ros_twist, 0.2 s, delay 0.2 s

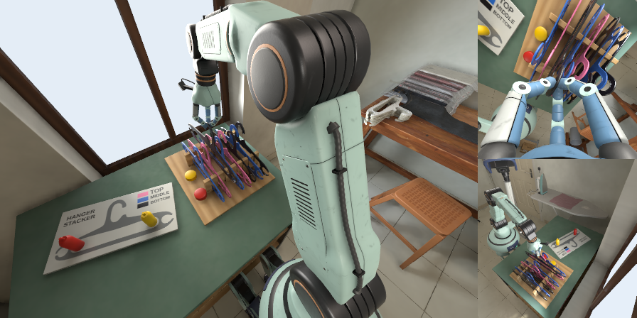R 511 -56 281, 3 8 -100, -1 -100 -9, 1, tips 0 -11 146, 6 4 146, -6 4 145. Base. Camera 40 163 668, 52 -40 -75, -61 -80 0

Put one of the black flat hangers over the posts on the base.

twist: {linear: {x: 0.000, y: -0.025, z: -0.017}, angular: {x: 0.00, y: 0.00, z: -0.05}}
gripper: {position: 0.000}
thumb: {thumb_x: 0.000, thumb_y: 0.000, thumb_z: 0.000}
index: {index_x: 0.000, index_y: 0.000, index_z: 0.000}
middle: {middle_x: 0.000, middle_y: 0.000, middle_z: 0.000}
cmd_vel: {linear: {x: 0.000, y: 0.000}, angular: {z: 0.00}}
